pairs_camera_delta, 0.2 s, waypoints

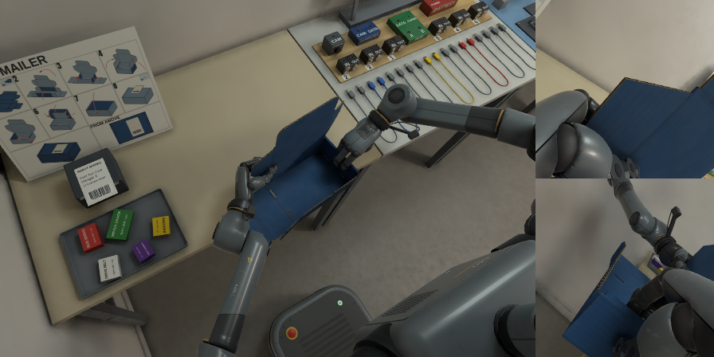R 223 -44 1020, -29 55 78, -74 39 -55, 4, tips 17 41 121, 25 61 123, 6 61 123, -14 42 56. L 11 -34 933, 79 -40 46, 56 78 -28, 0, tips 17 -40 123, 24 -53 124, 6 -53 125, -13 -53 119. Base. Camera 1791, 7 -42 -90

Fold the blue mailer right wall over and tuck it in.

R: position x=-4 y=+4 z=+6 rotation rx=+5.3 ry=+6.8 rz=-2.8 grip=-4 thumb thumb_x=+3 thumb_y=+25 thumb_z=-13 index index_x=-1 index_y=-12 index_z=-4 middle middle_x=+0 middle_y=-11 middle_z=-5 ring ring_x=+0 ring_y=+0 ring_z=+1 | L: position x=+2 y=+0 z=+2 rotation rx=-0.2 ry=+0.2 rz=+0.0 thumb thumb_x=+4 thumb_y=-29 thumb_z=-14 index index_x=-1 index_y=+17 index_z=-8 middle middle_x=+0 middle_y=+11 middle_z=-5 ring ring_x=+0 ring_y=+3 ring_z=-1 | base forward=+0 left=+0 turn_left=+0.0
